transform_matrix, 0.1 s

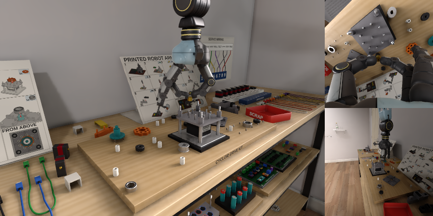R 546 307 143, 0 -1 -100, 49 87 -1, 7, tips 0 -17 158, 30 97 176, 0 13 160, -30 97 176. Camera 73 726 293, 80 -53 -29, -55 -83 -1
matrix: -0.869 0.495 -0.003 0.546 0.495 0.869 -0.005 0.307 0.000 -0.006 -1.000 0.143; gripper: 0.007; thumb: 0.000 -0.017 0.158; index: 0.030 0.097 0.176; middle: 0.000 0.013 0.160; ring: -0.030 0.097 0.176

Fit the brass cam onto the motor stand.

matrix: -0.991 0.134 -0.001 0.530 0.134 0.991 -0.005 0.310 0.000 -0.005 -1.000 0.143; gripper: 0.000; thumb: 0.000 -0.009 0.153; index: 0.030 0.096 0.176; middle: 0.000 -0.001 0.153; ring: -0.030 0.096 0.176
